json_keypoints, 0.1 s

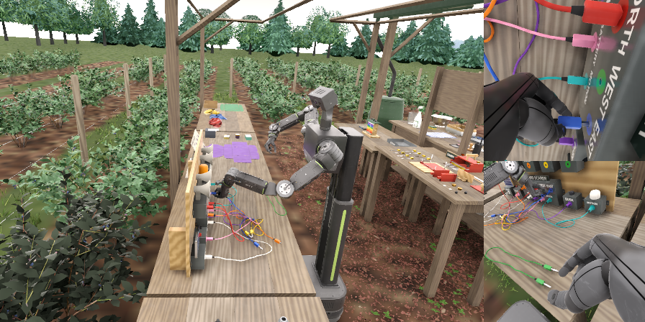R 272 -371 1022, -36 66 -66, 93 33 -17, 11, tips 13 22 104, 13 56 105, 6 36 63, -8 34 56, -18 33 50. L 674 84 911, 69 -64 -35, 34 -14 93, 0, tips -1 -36 101, 13 -51 106, 6 -38 52, -9 -36 47, -18 -35 43. Base. Camera 650 1736 1739, -7 -93 -35, -100 6 5
{"right": {"points": [314.8, -450.4, 1101.1, 257.0, -376.5, 1024.7, 286.1, -366.0, 1019.3], "thumb": [12.7, 22.3, 104.4], "index": [12.9, 56.4, 105.4], "middle": [5.6, 36.3, 62.7], "ring": [-8.4, 33.6, 55.8], "little": [-17.6, 32.6, 50.3]}, "left": {"points": [592.2, 161.2, 952.9, 677.8, 83.0, 920.5, 671.0, 85.9, 901.8], "thumb": [-0.9, -36.4, 100.8], "index": [13.0, -50.6, 106.4], "middle": [5.8, -37.9, 52.1], "ring": [-8.6, -36.3, 47.2], "little": [-18.3, -35.3, 43.0]}, "base": [0.0, 0.0, 0.000]}

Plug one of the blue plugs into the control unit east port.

{"right": {"points": [317.1, -450.8, 1100.2, 259.1, -376.8, 1023.9, 288.1, -366.4, 1018.5], "thumb": [12.7, 22.4, 104.4], "index": [12.9, 56.9, 105.4], "middle": [5.6, 36.3, 62.8], "ring": [-8.2, 33.7, 56.2], "little": [-17.4, 32.7, 50.0]}, "left": {"points": [605.6, 159.2, 953.3, 691.5, 80.9, 922.0, 684.9, 83.7, 903.3], "thumb": [15.2, -58.5, 91.2], "index": [19.1, -20.0, 90.8], "ring": [-8.7, -36.4, 47.1], "little": [-18.0, -35.4, 43.1]}, "base": [0.2, 0.0, 0.000]}
